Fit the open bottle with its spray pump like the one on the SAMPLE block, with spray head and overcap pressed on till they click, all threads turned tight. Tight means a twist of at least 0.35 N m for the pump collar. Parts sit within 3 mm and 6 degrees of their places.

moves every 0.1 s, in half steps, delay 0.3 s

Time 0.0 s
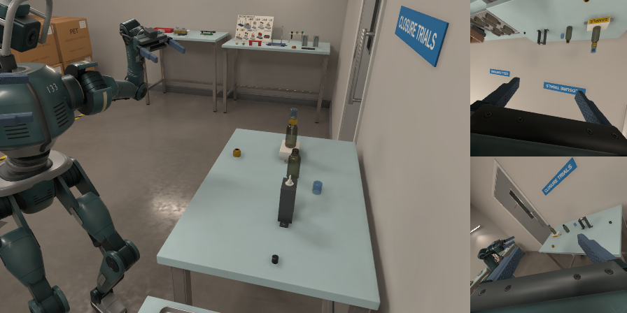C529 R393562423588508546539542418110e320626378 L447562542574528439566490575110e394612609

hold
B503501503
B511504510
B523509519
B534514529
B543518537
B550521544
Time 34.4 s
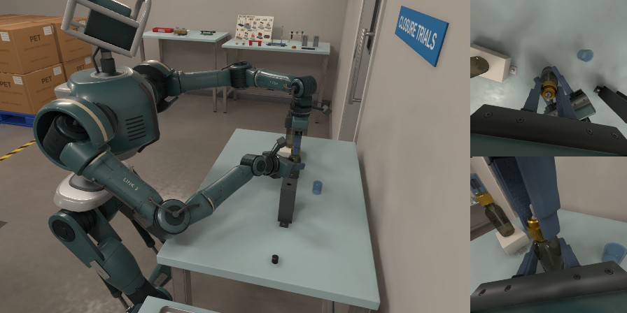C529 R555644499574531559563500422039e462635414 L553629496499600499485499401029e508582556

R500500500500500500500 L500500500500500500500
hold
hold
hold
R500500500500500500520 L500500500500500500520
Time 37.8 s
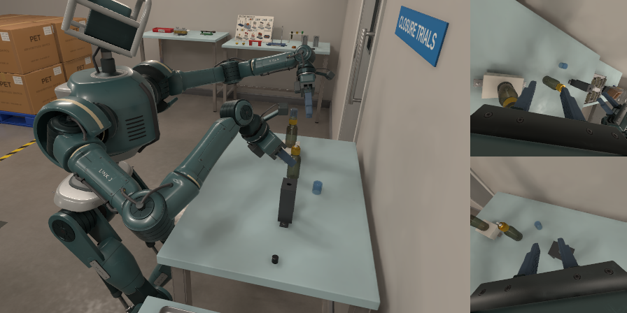C529 R536613442566572524532502405036e453607378 L567608524506582444481445418049e498586583

R475560407499518506500
R478572415499516506500
R479578424499516506500
R482582434499514506500
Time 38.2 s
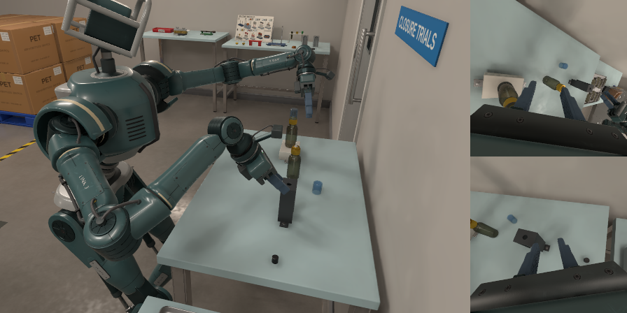C529 R529621419564576513518502402036e439610368 L567608524506582444481446418049e498586583

R486578446499510506500
R489560461500508503500
R495536476
R497518490500502500500
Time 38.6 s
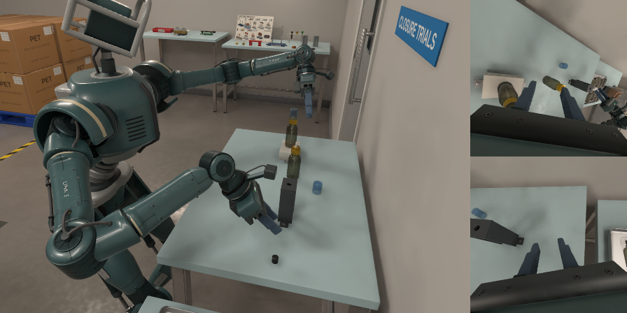C529 R525636405562578506508501400036e429613364 L567608524506582444481446418049e498586583

R499508496
hold
hold
hold
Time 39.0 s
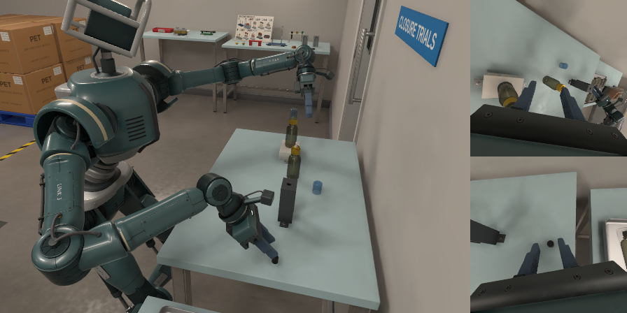C529 R523646399561579503504501400036e424615363 L567608524506582444481446418049e498586583

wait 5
R501500502
hold
hold
R506516498498502501500
R512530499497502502500
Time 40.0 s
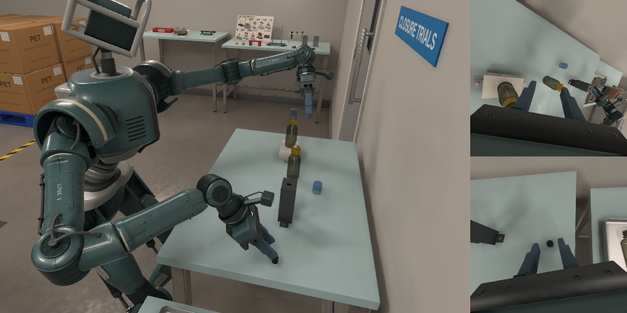C529 R523646399561579503504501400036e424615363 L567608524506582444481446418049e498586583

R513532501
R513524501
R508516501
R503506500
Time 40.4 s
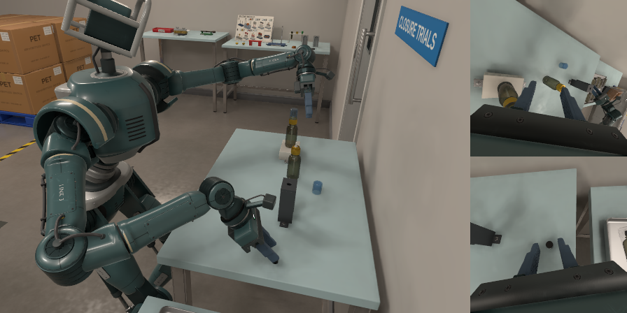C529 R525650399561580502503500400036e426617365 L567608524506582444481446418049e498586583

hold
hold
hold
R500500500500500500492
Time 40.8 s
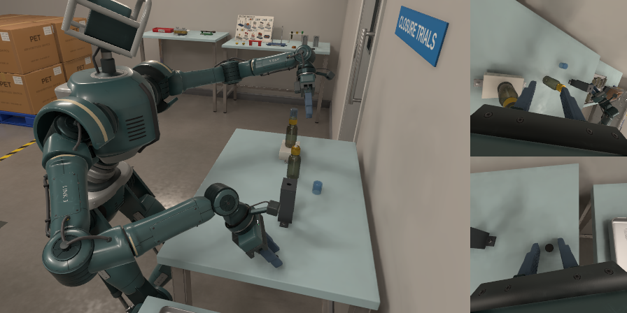C529 R526653399561580502503500400036e426618365 L567608524506582444481446418049e498586583

hold
hold
R500500500500500500492
hold
R500500500500500500492
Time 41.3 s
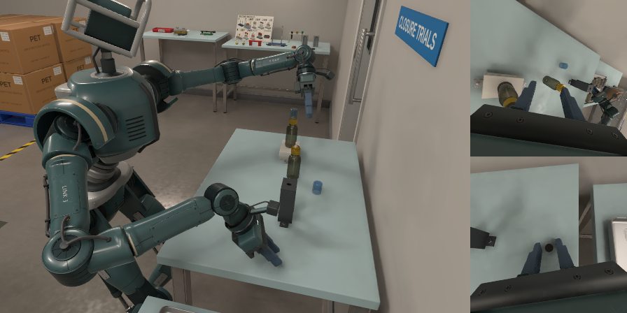C529 R526653399561580502503500400028e426618365 L567608524506582444481446418049e498586583

hold
R500500500500500500494
hold
R500500500500500500494
